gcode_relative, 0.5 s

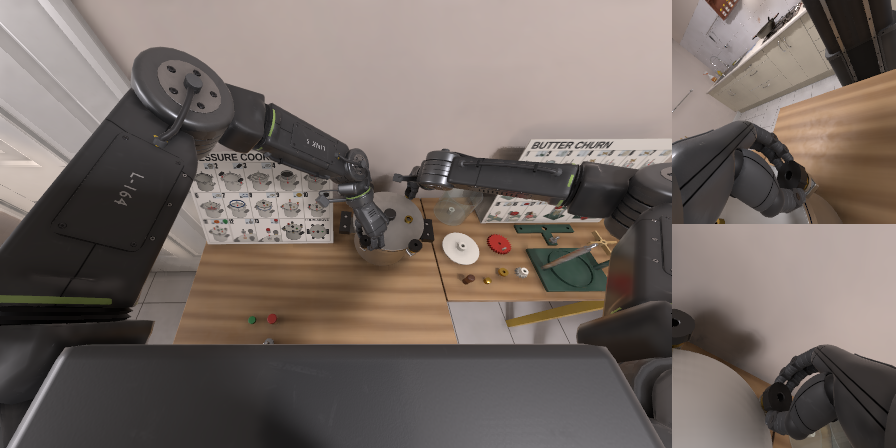R 556 -225 165, -1 1 -100, 97 -23 -2, 26, tips 11 21 104, 20 59 105, 5 59 105, -8 34 48, -18 34 43. L 392 -80 166, 0 -1 -100, 77 64 -1, 27, tips 13 -18 104, 20 -57 105, 6 -57 104, -8 -35 47, -18 -35 43. Base. Head 0 58. Camera 125 -1 679, 53 0 -85, 0 -100 0

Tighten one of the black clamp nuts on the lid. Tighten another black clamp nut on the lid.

T1 G91 G1 X0.3 Y-0.3 Z0.0 A0.0 B-0.2 C20.6 S32.1
T1 M100 (thumb) -3.0 -13.8 2.5
T1 M100 (index) 1.2 9.4 1.4
T1 M100 (middle) 0.0 8.4 1.6
T2 G91 G1 X0.2 Y0.5 Z-1.0 A0.2 B-0.1 C20.9 S32.5
T2 M100 (thumb) 0.7 13.4 1.9
T2 M100 (index) 1.0 -6.7 1.4
T2 M100 (middle) 0.0 -4.3 1.1
